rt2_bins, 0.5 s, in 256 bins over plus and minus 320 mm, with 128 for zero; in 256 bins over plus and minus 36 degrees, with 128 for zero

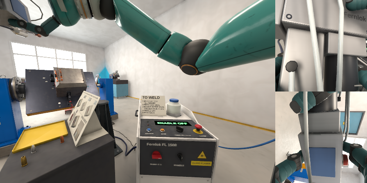R 527 171 1193, 8 97 -22, -5 22 97, 61, tips 0 -30 145, 12 39 149, -12 56 146. L 445 197 1166, 56 -23 -80, 8 -94 32, 71, tips 0 51 144, 12 -39 146, -12 -36 145. Base. Head -20 8. Camera 192 -31 1026, 93 -34 -14, -34 -94 0

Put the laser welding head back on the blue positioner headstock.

0 130 128 137 129 130 127 162 128 128 128 128 128 128 128 128 128 129 128 137 128 132 128 141 128 128 128 128 128 128 128 128 128 128 128 128 128 128
